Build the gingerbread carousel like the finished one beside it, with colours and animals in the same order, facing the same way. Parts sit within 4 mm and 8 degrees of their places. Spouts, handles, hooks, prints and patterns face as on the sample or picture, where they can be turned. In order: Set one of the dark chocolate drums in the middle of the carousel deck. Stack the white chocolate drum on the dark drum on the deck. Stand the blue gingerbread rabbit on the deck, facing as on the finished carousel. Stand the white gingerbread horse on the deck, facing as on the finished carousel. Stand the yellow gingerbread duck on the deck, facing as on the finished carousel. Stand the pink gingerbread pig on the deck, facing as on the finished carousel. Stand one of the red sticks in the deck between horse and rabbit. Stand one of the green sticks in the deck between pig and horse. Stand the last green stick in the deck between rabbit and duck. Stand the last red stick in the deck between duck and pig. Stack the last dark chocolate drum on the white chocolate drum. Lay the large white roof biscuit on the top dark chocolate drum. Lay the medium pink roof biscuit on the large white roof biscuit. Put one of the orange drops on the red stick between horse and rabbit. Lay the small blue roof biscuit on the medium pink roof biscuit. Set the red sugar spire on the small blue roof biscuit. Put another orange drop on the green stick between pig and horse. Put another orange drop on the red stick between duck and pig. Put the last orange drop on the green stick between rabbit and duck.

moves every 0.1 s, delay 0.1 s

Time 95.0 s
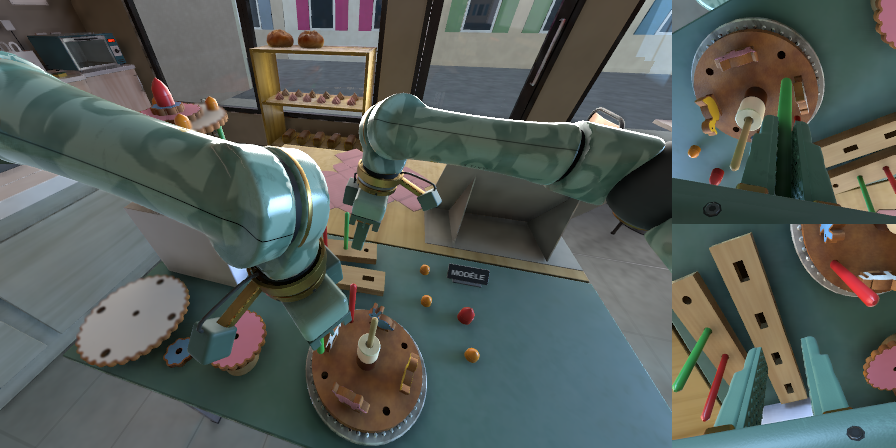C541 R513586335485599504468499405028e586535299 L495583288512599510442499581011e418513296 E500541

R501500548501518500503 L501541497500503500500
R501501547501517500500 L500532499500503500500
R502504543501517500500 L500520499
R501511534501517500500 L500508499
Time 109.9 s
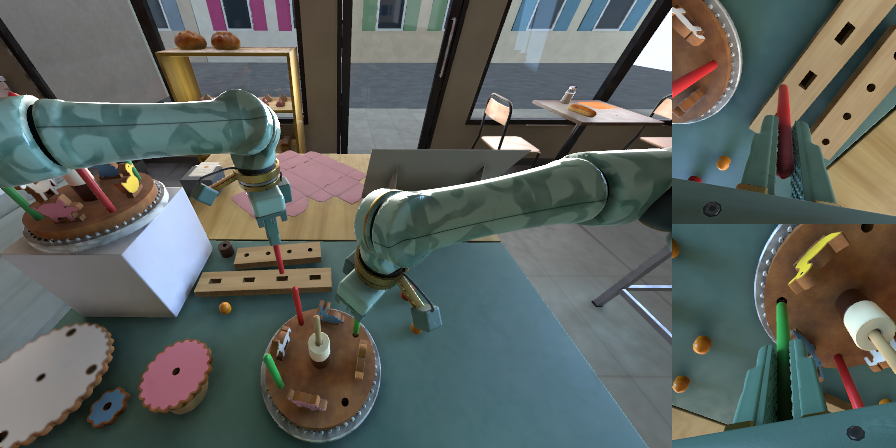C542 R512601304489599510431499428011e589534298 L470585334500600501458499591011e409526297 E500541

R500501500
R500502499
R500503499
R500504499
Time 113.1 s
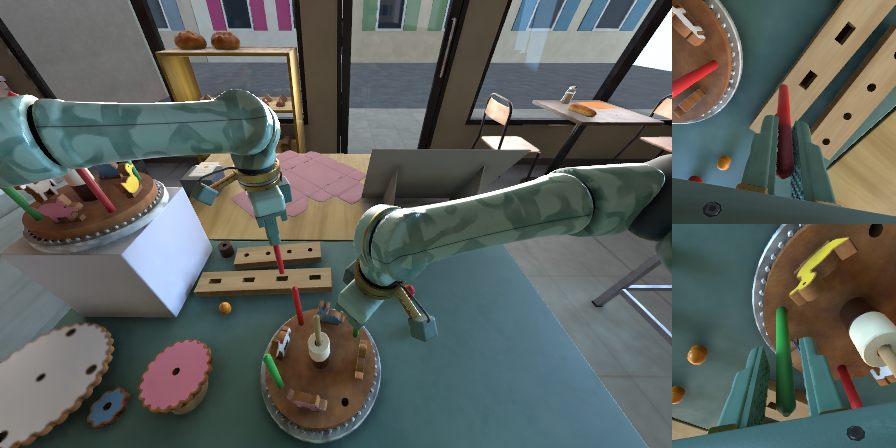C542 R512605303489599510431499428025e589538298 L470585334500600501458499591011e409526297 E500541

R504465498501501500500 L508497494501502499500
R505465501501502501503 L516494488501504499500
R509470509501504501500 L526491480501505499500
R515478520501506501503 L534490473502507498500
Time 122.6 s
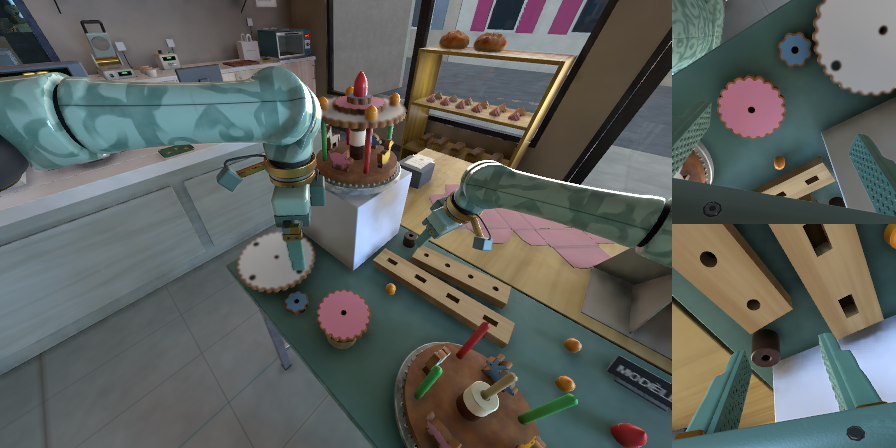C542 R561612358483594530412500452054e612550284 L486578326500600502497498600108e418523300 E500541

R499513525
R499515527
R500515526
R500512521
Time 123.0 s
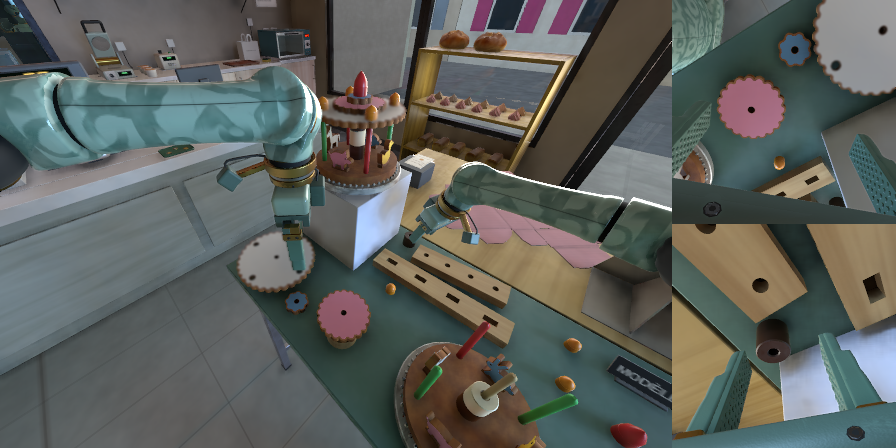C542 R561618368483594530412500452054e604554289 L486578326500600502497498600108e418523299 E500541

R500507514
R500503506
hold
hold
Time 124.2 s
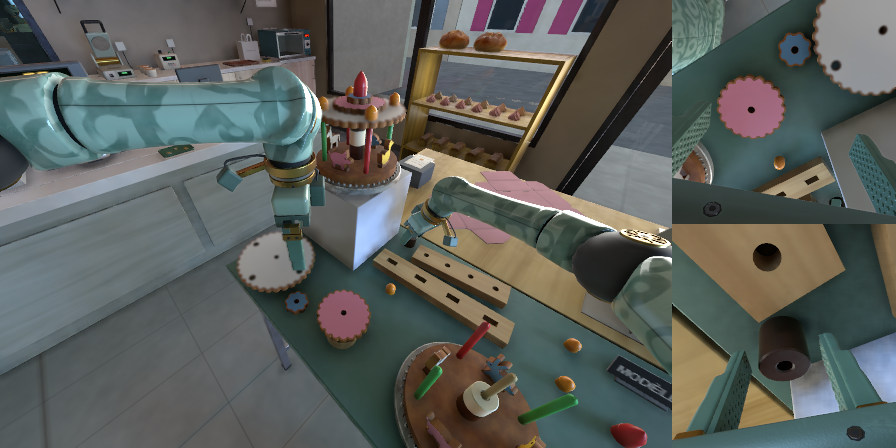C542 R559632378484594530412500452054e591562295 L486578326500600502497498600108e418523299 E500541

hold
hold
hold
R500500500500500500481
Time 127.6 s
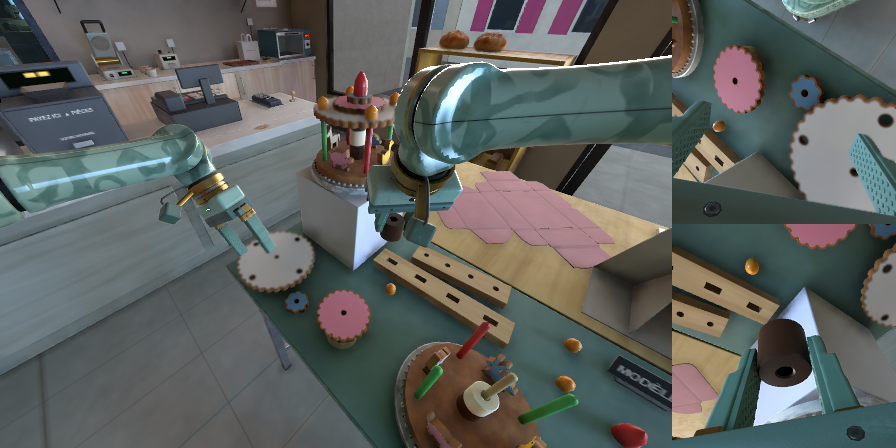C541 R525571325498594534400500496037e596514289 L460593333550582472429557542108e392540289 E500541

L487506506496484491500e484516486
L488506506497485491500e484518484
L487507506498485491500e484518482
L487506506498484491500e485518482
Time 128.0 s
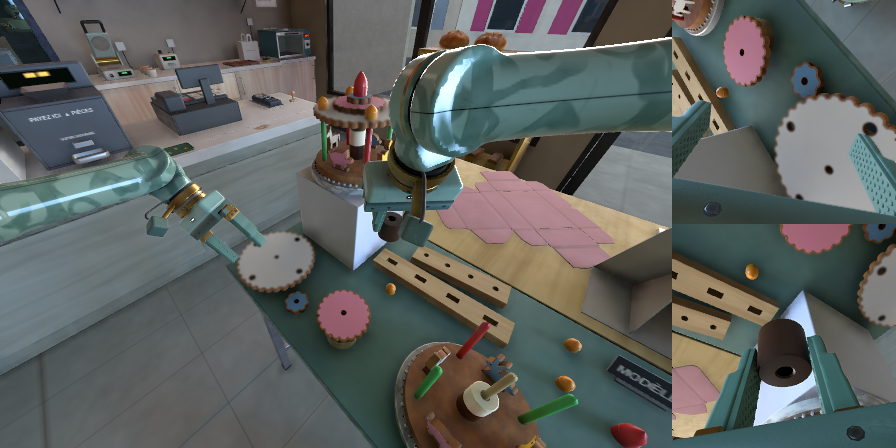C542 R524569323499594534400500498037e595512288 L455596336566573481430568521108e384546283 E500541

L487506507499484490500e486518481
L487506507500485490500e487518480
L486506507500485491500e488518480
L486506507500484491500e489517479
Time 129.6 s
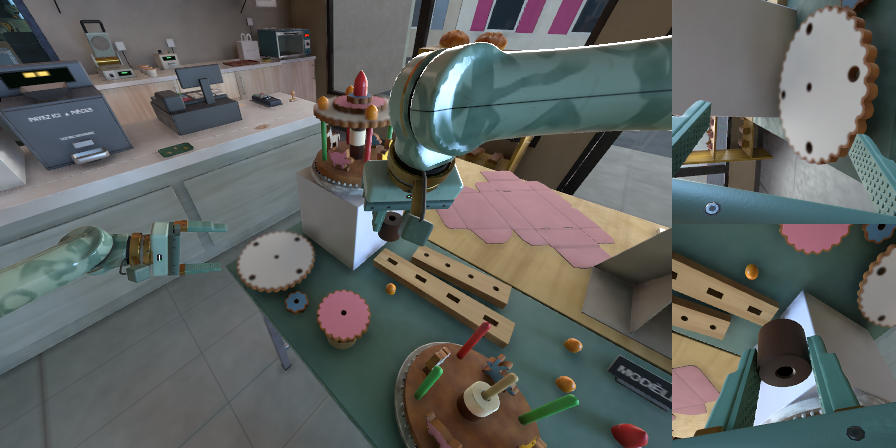C542 R524569323499594533400500498037e595512288 L436604346585538537465593486108e371567257 E500541

hold
L501499499
L502499499
hold
hold
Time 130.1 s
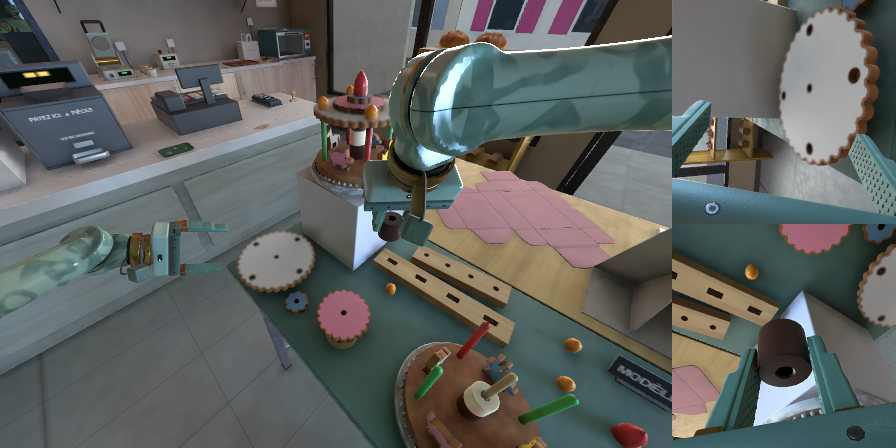C542 R524569323499594533400500498037e595512288 L436604346585538537465593486108e371567257 E500541

L500500500
hold
L501502500501500499500
L502507500501500498500
L504514502502500496500e508519500
L506521503503500493500e514531500
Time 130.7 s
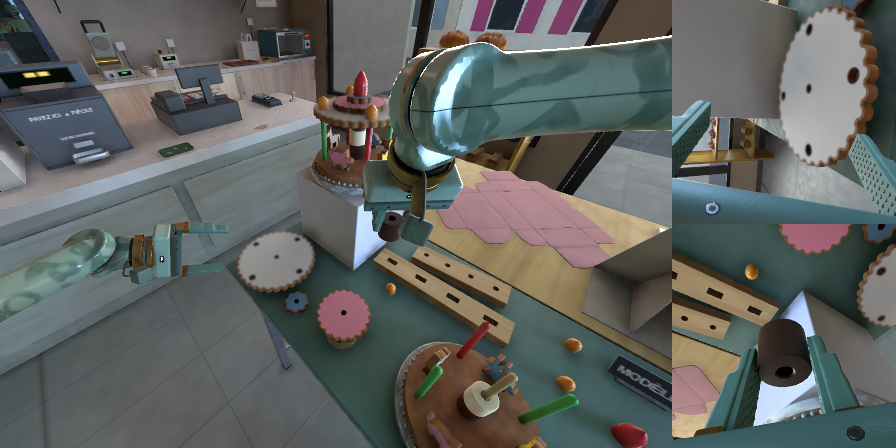C542 R524569323499594534400500498037e594512288 L436606346585536538466593486108e372569258 E500541

L507523503503500493500e517533500
L509519504502500495500e516528501
L513514506e515522504
L518509508e515518506
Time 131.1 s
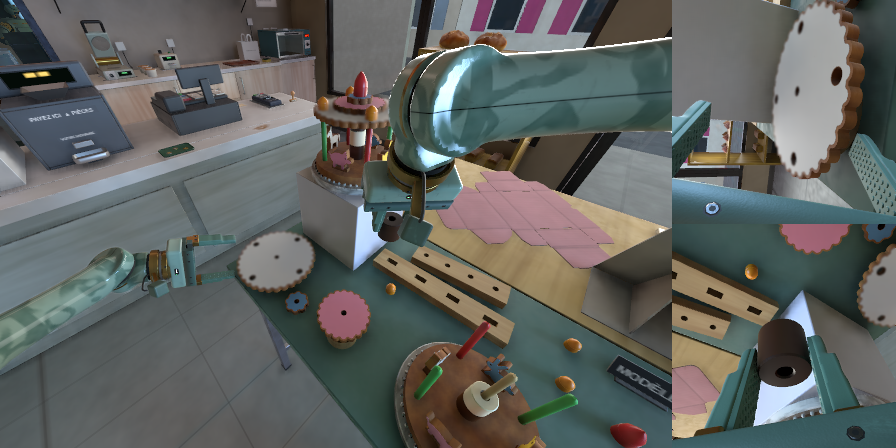C542 R524569323499594533400500498037e595512288 L440615348588527538475596490108e378582258 E500541

L520505509e515515507
L519504508e515513507
L515503507e512510505
L510501504e507505504
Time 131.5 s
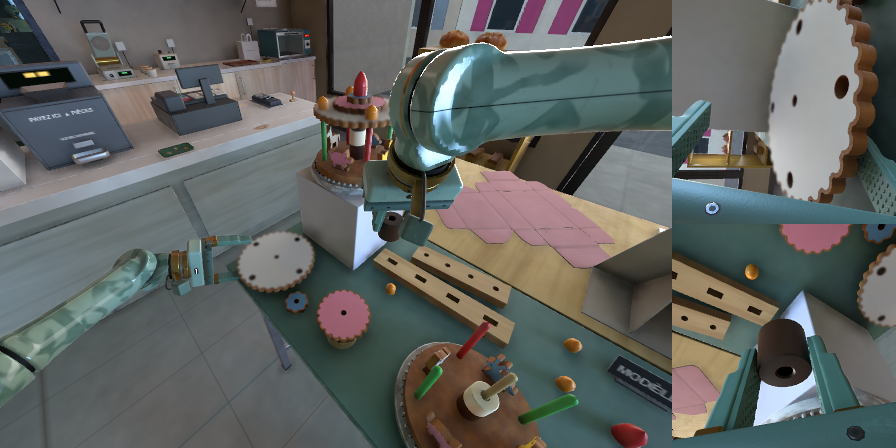C542 R524569323499594534400500498037e594512288 L447618352589527538475596490108e385589261 E500541

L506500502
hold
hold
L500500499501500500460
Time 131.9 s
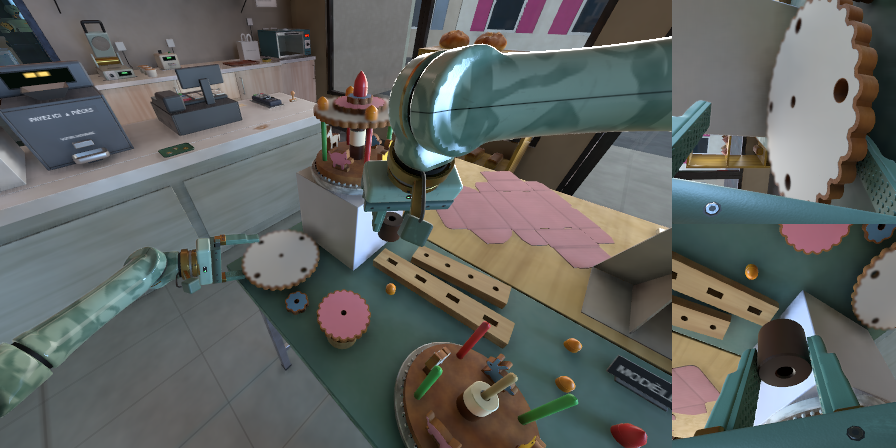C542 R524569323499594534400500498037e594512288 L450619353588527538475596490108e387590262 E500541

L500500499501500500460
L500499500500500500460
L500499500500500500460
L500499499500500500460
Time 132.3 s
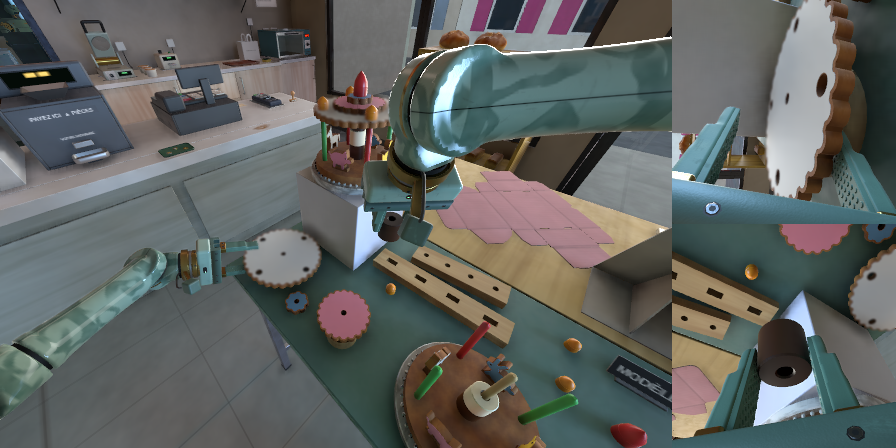C542 R524569323499594533400500498037e595512288 L450619353588527539475596490056e387590262 E500541

L500499499500500500485
hold
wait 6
L499499499
hold
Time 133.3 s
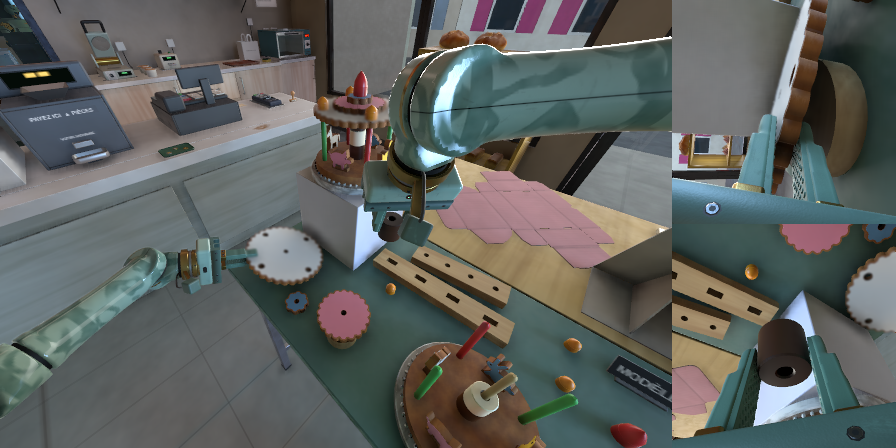C542 R524569323499594533400500498037e594512288 L450619353588527538475596490014e387590262 E500541

hold
hold
L500495500
L500489499
L500480495
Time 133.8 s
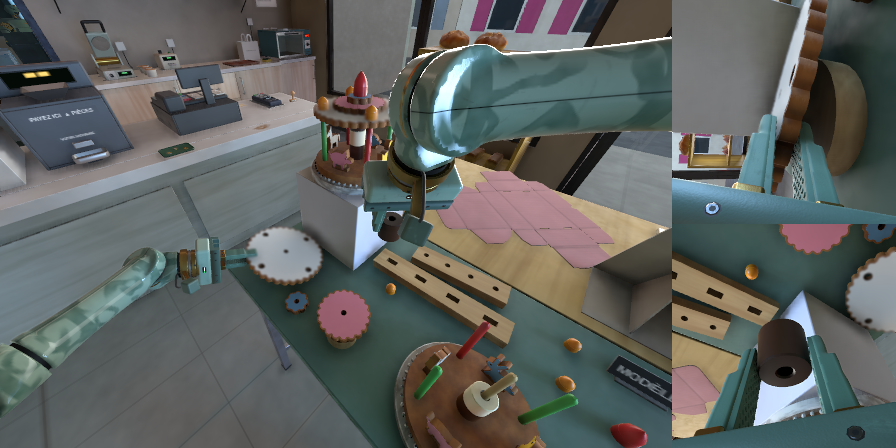C542 R524569323499594533400500498037e594512288 L450618353588527539475596490014e387590262 E500541

L500473489
L500465481
L500460474500500499497
L500459471500500499508
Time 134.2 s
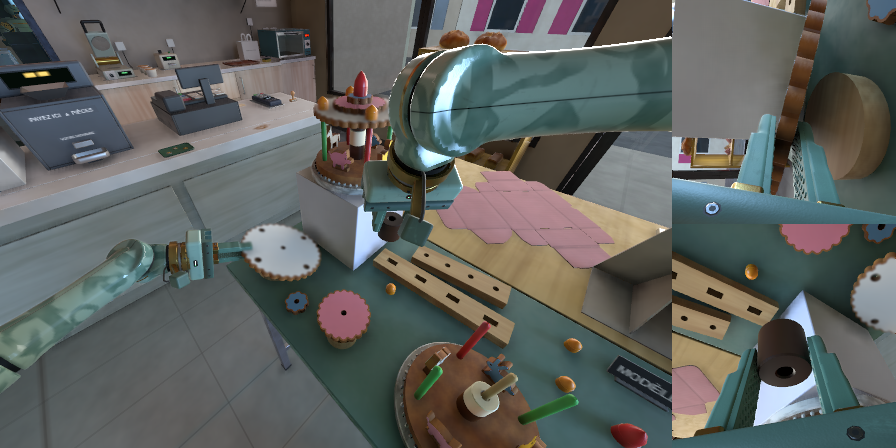C542 R524569323499594533400500498037e595512288 L450607348588527539475596490015e380584258 E500541

L501462471501501499490
L501471477501501499500
L501480485
L500490493
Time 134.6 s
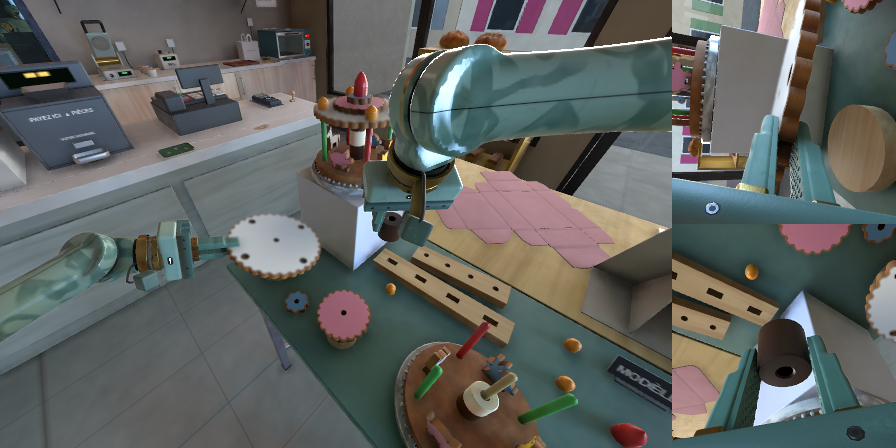C542 R524569323499594533400499498037e595512288 L450592337588527539474596490011e371574250 E500541

L500497498500500499503
hold
hold
L500498500500500500497
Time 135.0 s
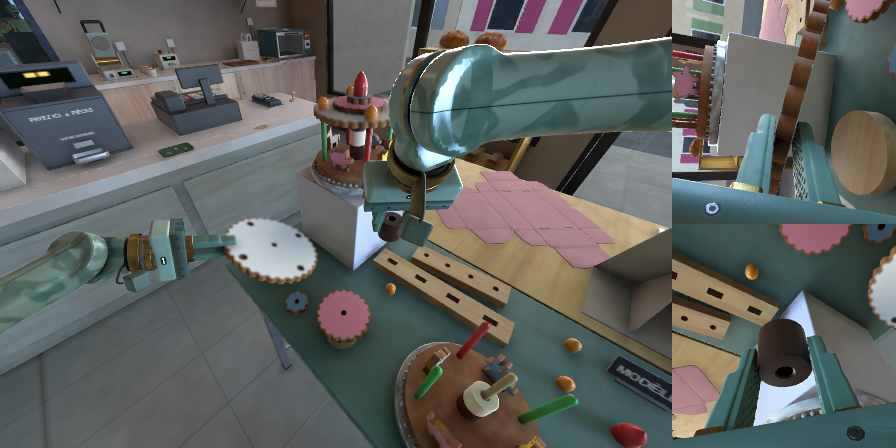C542 R524569323499594533400500498037e595512288 L450590335588527539475596490016e370572249 E500541

hold
L501499499501500499500
hold
hold
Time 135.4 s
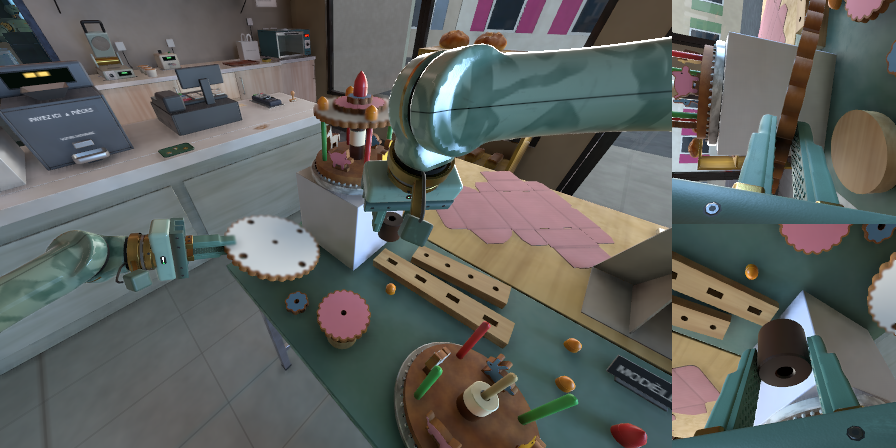C542 R524569323499594533400500498037e594512288 L450590335588527539475596490014e370572249 E500541

hold
B495504493
B487510481
L499498498 B478518469
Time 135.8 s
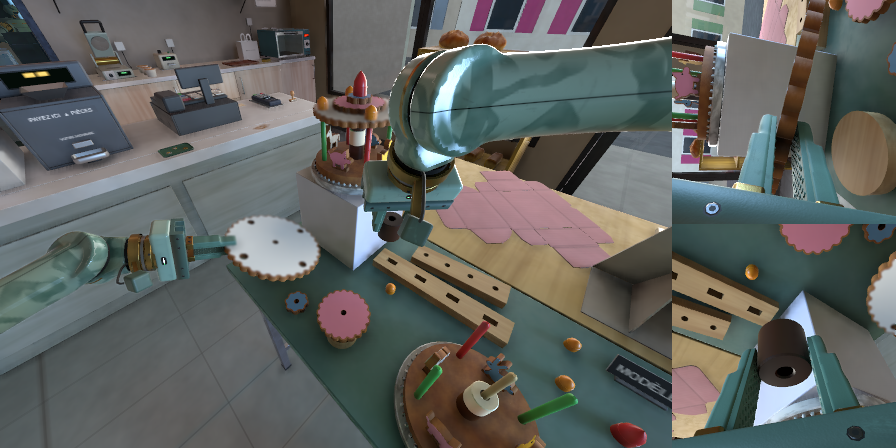C542 R524569323499594533400499498037e594512287 L450590335588527539475596490014e369572248 E500541

B471523460
B467527453
B466528451
B468526454
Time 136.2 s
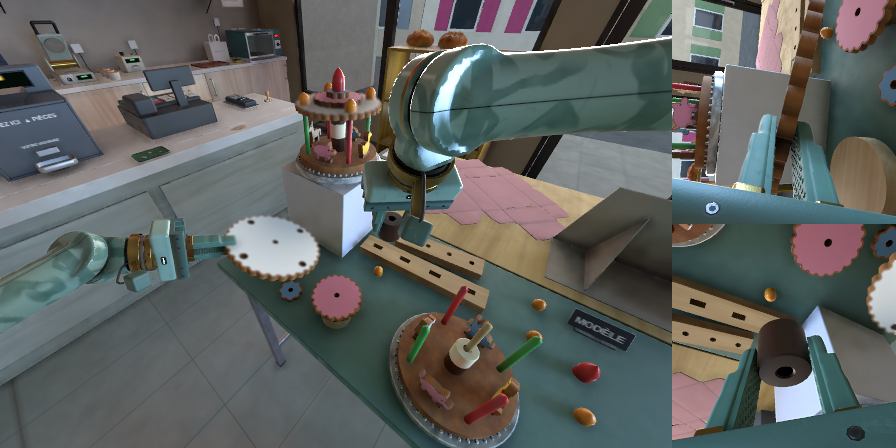C541 R524569323499594533400499498037e594512288 L450590335588527539475596490014e370572249 E500541

B472522461
B479516471
B488509483
B497503490
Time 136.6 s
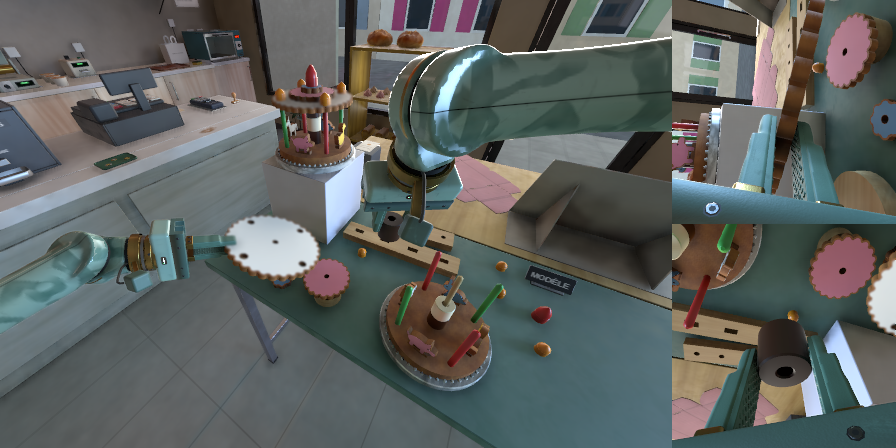C541 R524569323499594534400500498037e595512289 L450590336588527539475596490014e370572249 E500541

B501500484
B503499467
B503498451
R501499499 B503498442
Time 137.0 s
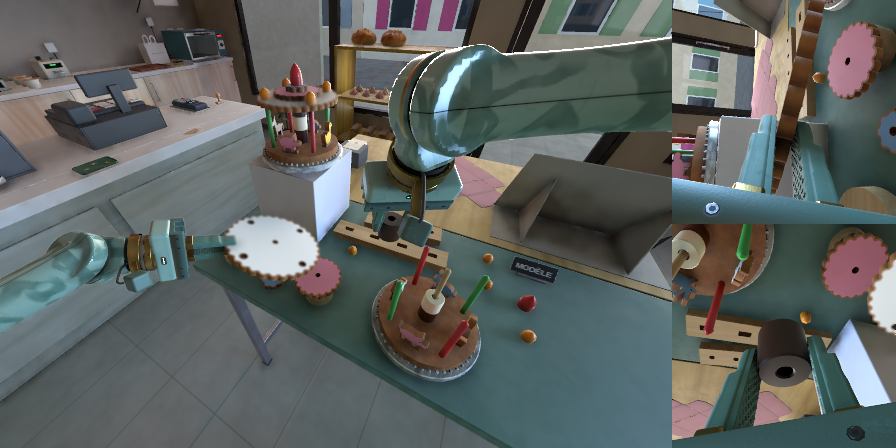C542 R524569323499594533400500498037e595512288 L450590335588527539475596490014e370572248 E500541

B503498441
B503498447
B502499459
B501500477
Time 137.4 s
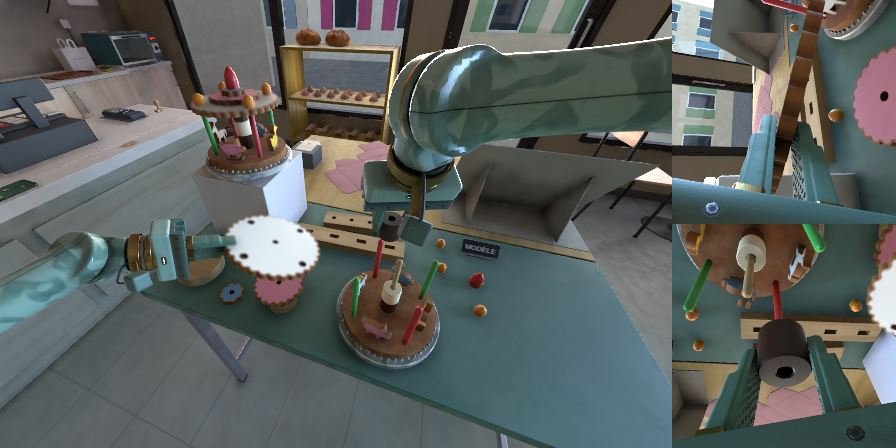C542 R524569323499594533400499498037e594512288 L450590335588527539475596490014e370572249 E500541

hold
hold
hold
hold
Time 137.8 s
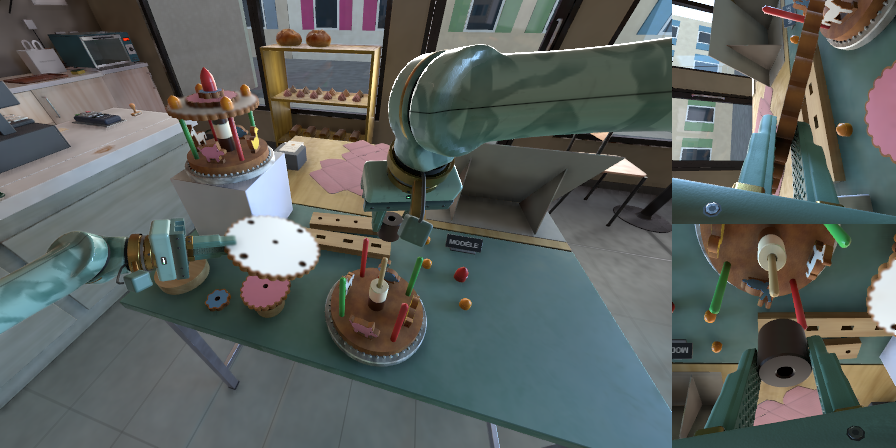C542 R524569323499594534400499498037e595512288 L450590335588527539475596490014e370572249 E500541

hold
hold
hold
R500504499 L500499499500500500500
R501509498
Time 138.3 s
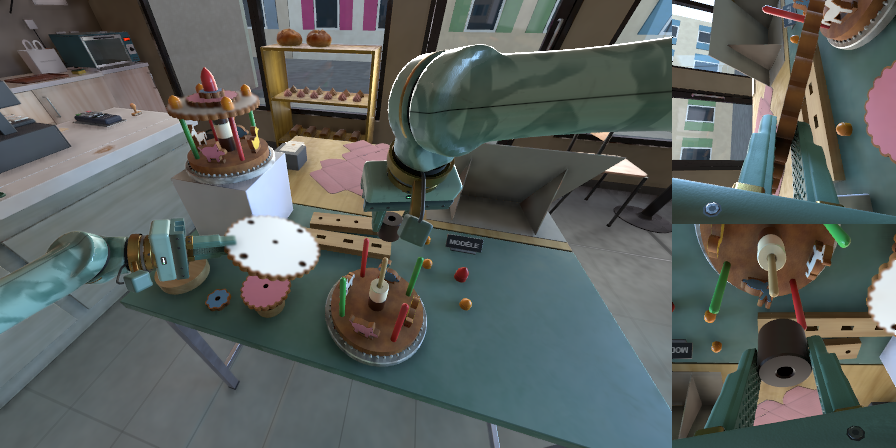C542 R524569323499594533400500498037e594512288 L450590335588527539475596490014e370572249 E500541

R501515497
R502519497
R502517497
R501512497
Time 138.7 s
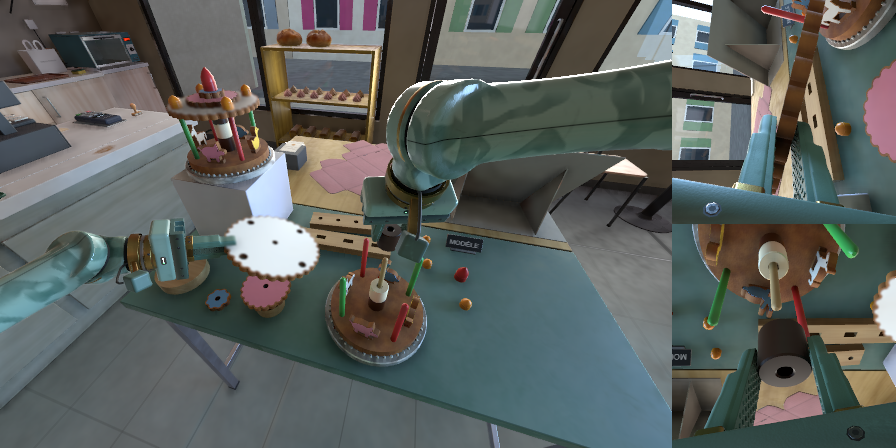C542 R524575323499594534400500498037e595515289 L450590335588528539474596490014e370572249 E500541

R500505498
R500501499
hold
hold
R500502499
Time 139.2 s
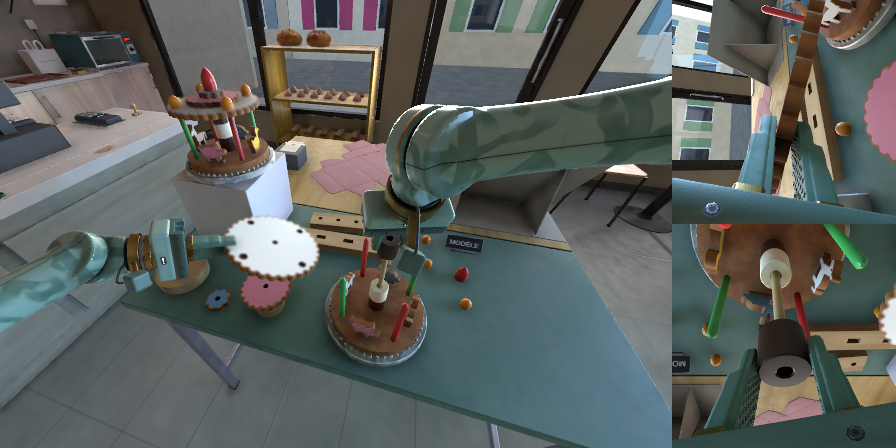C542 R524579322499594534400500498037e595517290 L450590335588528539474596490014e370572249 E500541

R500505499
R500510499
R500514499
R500521499
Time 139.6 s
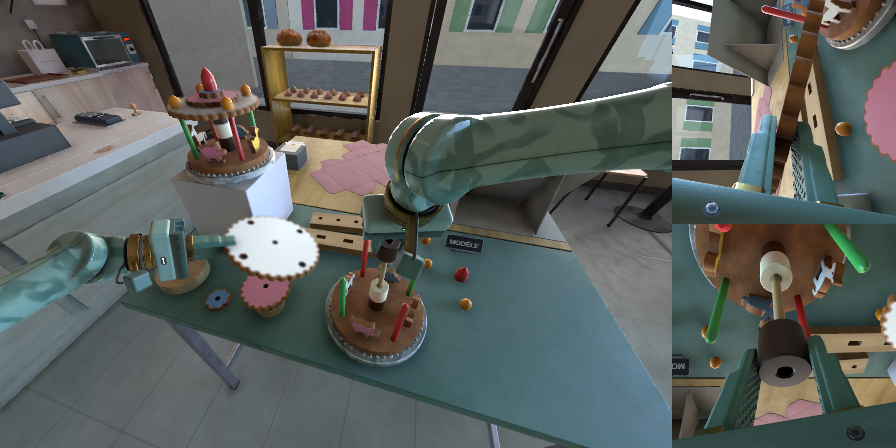C542 R524582322499594533400500498037e595518291 L450590335588528539474596490014e370572249 E500541

R500527499
R500533499
R501535499
R500530499
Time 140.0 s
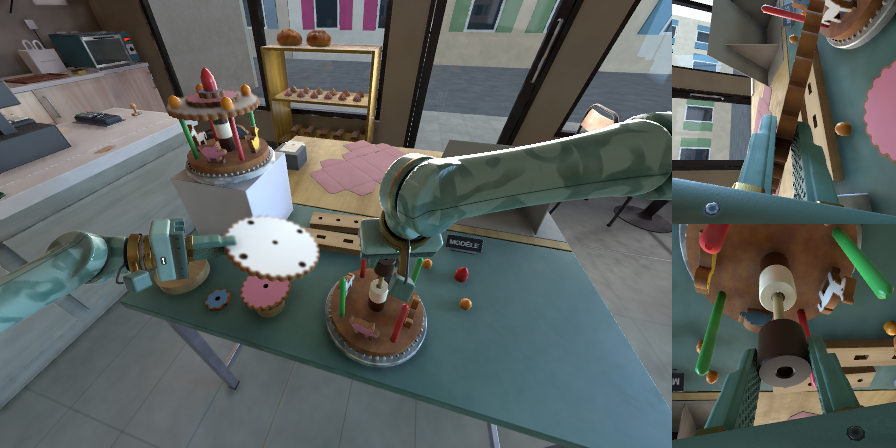C542 R524593322499594533400500498037e594525293 L450590335588528539474596490014e370572249 E500541

R500522498
R500513499
R500507499
hold
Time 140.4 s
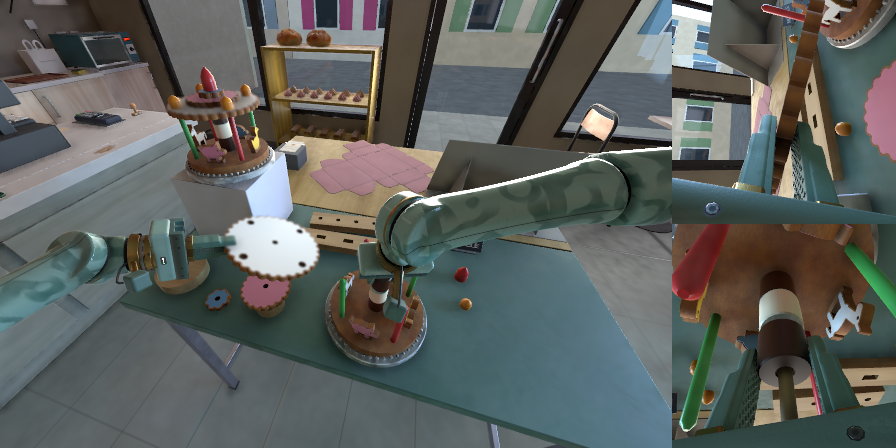C542 R525604322499594534400500497037e594532295 L450590335588528539474596490014e370572249 E500541

hold
hold
hold
hold
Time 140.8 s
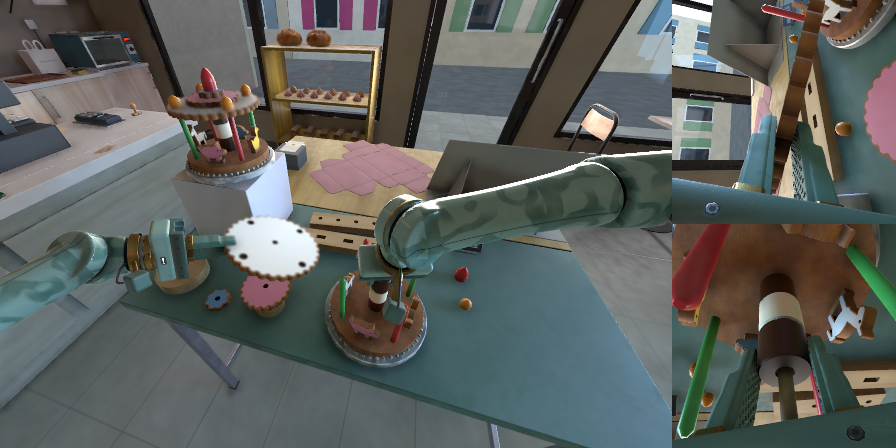C542 R525605322499594533400500498037e594533295 L450590335588528539474596490014e370572249 E500541

hold
R500499499500501500514
hold
hold
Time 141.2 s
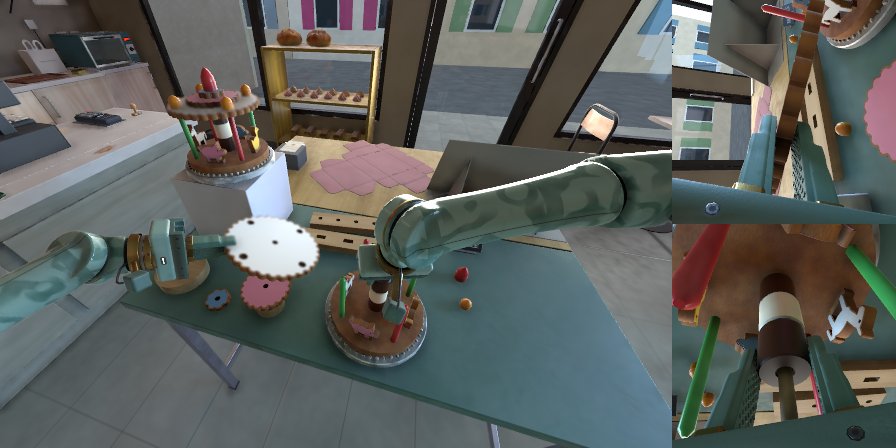C542 R525605322499594533400500498043e594533295 L450590335588528539474596490014e370572249 E500541

hold
R501499499
R501494498
R500488495500499500500
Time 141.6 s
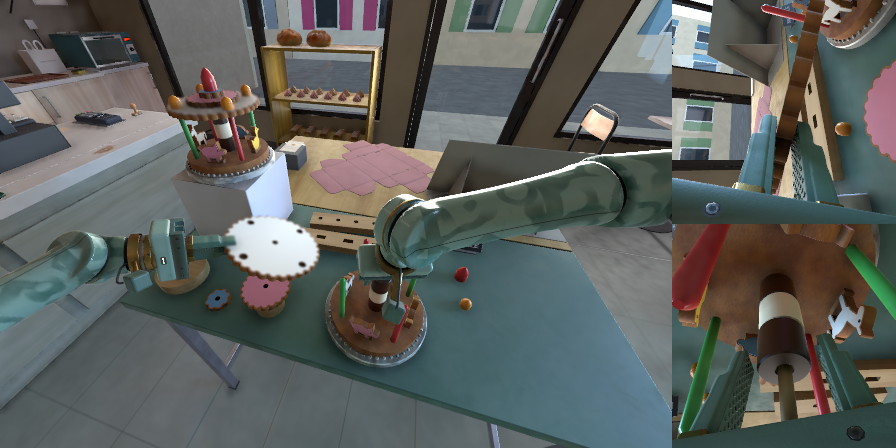C542 R525605322499594533400500498051e594532295 L450590335588528539474596490014e370572249 E500541

R500479492
R501470492499499500500 L501498499
R502465494497499500500 L505493499501502499500
R506465499496498500497 L511486498501504498500
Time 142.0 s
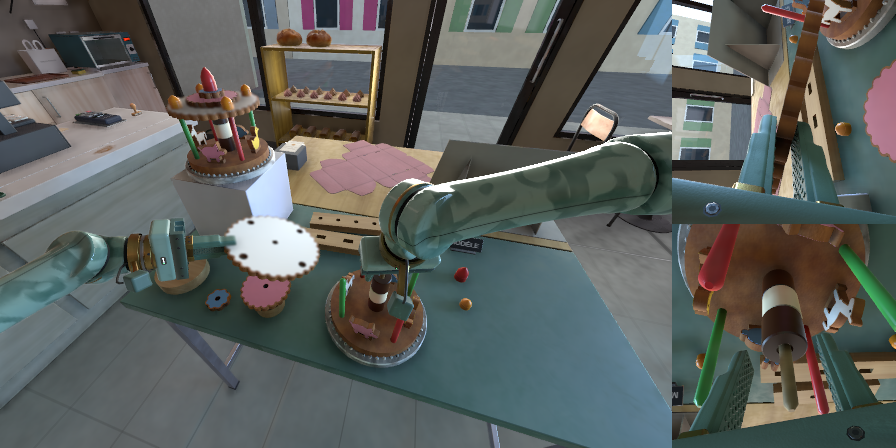C542 R525596319499594533400500497051e595526293 L450590335588527539474596490014e370572249 E500541

R514473510495497499500 L520476497501507495500
R522483520493496499500 L527468496502510493500
R529492528493496500500 L531465495503512492500
R534498532494496499500 L534466495503513492500
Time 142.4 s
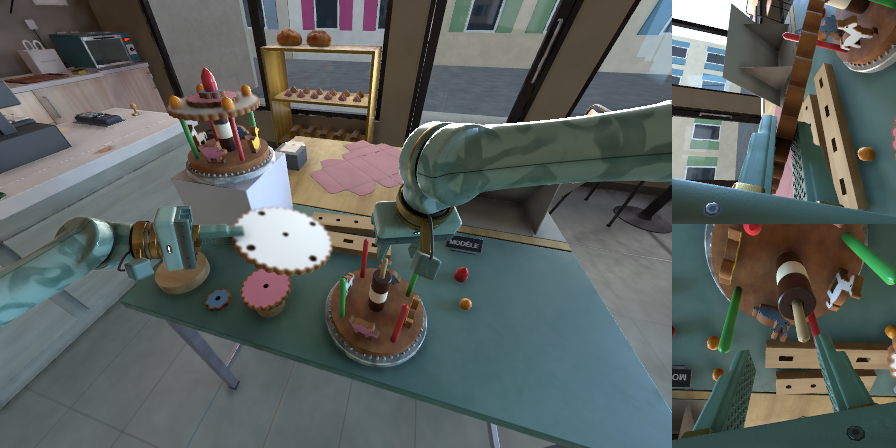C541 R530584323498597525400500493048e600521289 L458581334593522530479598494014e372574254 E500541

R535500533494496499500 L539474494502513492500
R535500533494496499497 L543484494502512492500
R535500533494497499500 L545493494501512491500
R535500533494496498495 L545499493501512491500
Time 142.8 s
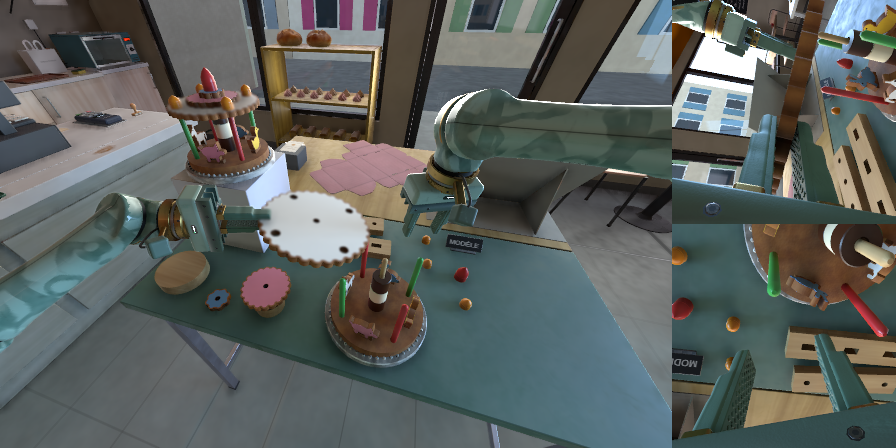C542 R545584337497599516401499487048e606526287 L474570331599511511489599500014e381579266 E500541

R535500533494496498500 L543508493500512492500
R533501531494496498500 L540515494500512492500e542528516
R528507526495496498500 L536521494500512492500e547532510
R521512520496497498500 L531522495500510493500e545528506
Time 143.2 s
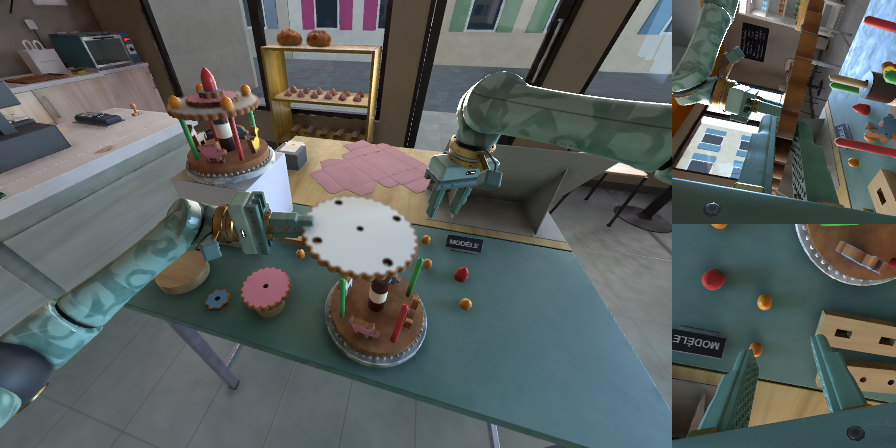C542 R561584351498600505402499481043e604530289 L493573328600499492501600500014e398590275 E500541

R512514511497498499500 L523517496499507494500e536520502
R505512504498498499500 L514511497499505496500e526513500
R501506500 L506505498e513507499
R500502499500500499500
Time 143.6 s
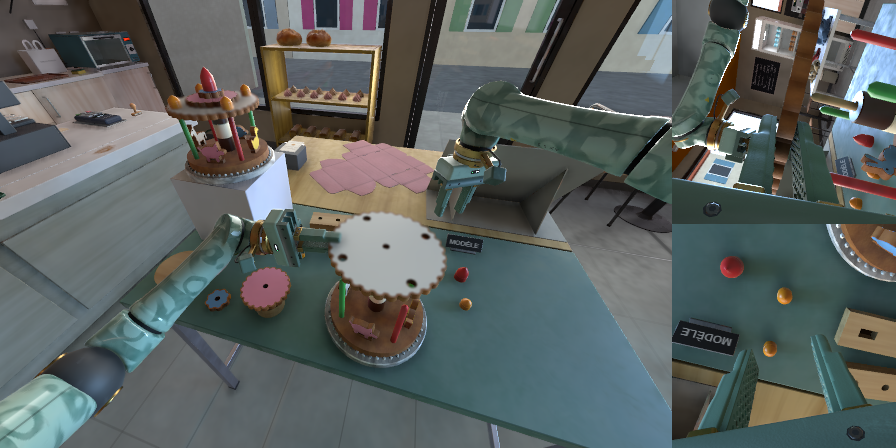C542 R567590357499600500403499477043e600534292 L504581327597491480509600499014e413599276 E500541

L500499499
hold
L500499499500500499500
L500501499
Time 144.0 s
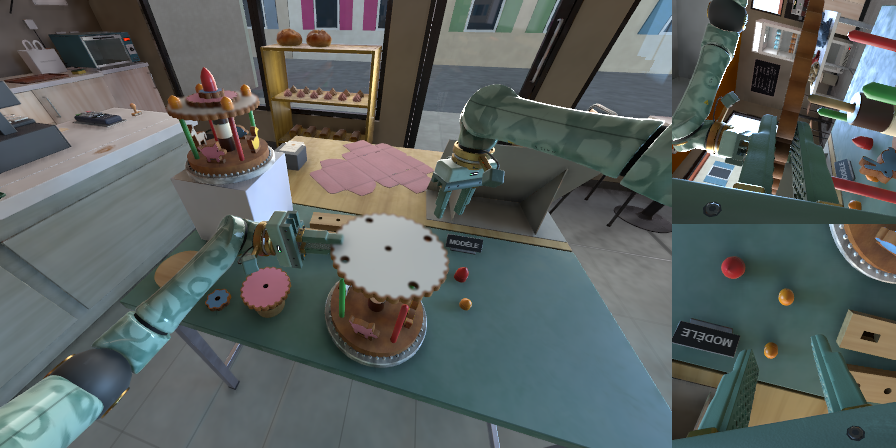C542 R568590357499600500403499477043e600534292 L504582327597491480509600499014e414599276 E500541

L499503498
L499506498
L499510498500501499500
L500514498
